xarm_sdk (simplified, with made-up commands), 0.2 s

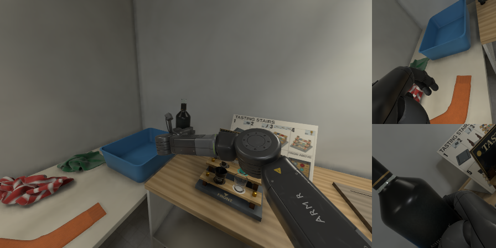R 766 -200 211, 98 -7 -17, -7 -100 0, 58, tips 13 11 124, 20 83 125, 3 85 125, -13 88 122, -28 99 105. L 402 298 234, 9 -3 -100, -96 26 -9, 60, tips 15 -9 124, 24 -84 125, 6 -84 125, -10 -41 66, -22 -39 60. Base. Head -17 11. Camera 155 -26 455, 90 -29 -32, -29 -96 4
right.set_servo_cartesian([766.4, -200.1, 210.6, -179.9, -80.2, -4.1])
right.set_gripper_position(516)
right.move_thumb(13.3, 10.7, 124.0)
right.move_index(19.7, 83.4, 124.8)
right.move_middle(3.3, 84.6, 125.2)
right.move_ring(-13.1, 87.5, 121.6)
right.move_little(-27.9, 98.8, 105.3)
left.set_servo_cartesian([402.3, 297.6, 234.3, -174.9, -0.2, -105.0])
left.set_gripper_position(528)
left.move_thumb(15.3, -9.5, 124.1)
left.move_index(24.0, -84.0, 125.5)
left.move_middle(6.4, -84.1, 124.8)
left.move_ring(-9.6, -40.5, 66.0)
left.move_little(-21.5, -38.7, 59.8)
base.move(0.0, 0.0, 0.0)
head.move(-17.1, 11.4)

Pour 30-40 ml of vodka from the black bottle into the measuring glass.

right.set_servo_cartesian([764.8, -200.2, 270.5, -180.1, -79.9, -3.9])
right.set_gripper_position(388)
right.move_thumb(18.4, 45.5, 117.0)
right.move_index(20.2, 62.5, 122.3)
right.move_middle(4.0, 72.9, 123.2)
right.move_ring(-12.4, 80.6, 121.3)
right.move_little(-27.9, 99.3, 105.2)
left.set_servo_cartesian([400.9, 298.1, 234.3, -174.8, -0.1, -105.0])
left.set_gripper_position(532)
left.move_index(24.0, -84.2, 125.5)
left.move_middle(6.3, -84.3, 124.8)
left.move_ring(-9.6, -40.6, 65.5)
left.move_little(-21.3, -38.7, 59.8)
base.move(-0.1, 0.0, 0.0)
